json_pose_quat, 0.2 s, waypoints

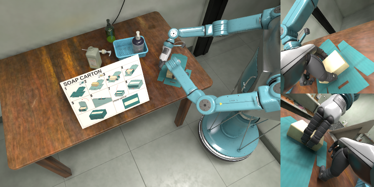R 622 -47 10, 5 20 -98, 20 96 21, 37, tips 15 11 112, 15 82 113, 6 44 74. L 535 -17 30, 1 0 -100, -3 100 0, 53, tips 16 -8 124, 21 -75 125, 4 -76 125. Base. Camera 483 803 1083, 17 -49 -86, -95 -32 -1
{"right": {"position": [0.622, -0.047, 0.010], "rotation": [0.013, 0.104, 0.989, 0.103], "gripper": 0.037, "thumb": [0.015, 0.011, 0.112], "index": [0.015, 0.082, 0.113], "middle": [0.006, 0.044, 0.074]}, "left": {"position": [0.535, -0.017, 0.030], "rotation": [0.005, -0.017, 1.000, -0.002], "gripper": 0.053, "thumb": [0.016, -0.008, 0.124], "index": [0.021, -0.075, 0.125], "middle": [0.004, -0.076, 0.125]}, "base": [0.000, 0.000, 0.000]}

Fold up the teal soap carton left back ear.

{"right": {"position": [0.622, -0.043, 0.008], "rotation": [0.012, 0.103, 0.989, 0.105]}, "left": {"position": [0.534, -0.016, 0.022], "rotation": [0.003, -0.019, 1.000, 0.001], "gripper": 0.038, "thumb": [0.020, -0.041, 0.119], "index": [0.020, -0.059, 0.122], "middle": [0.004, -0.066, 0.122]}}
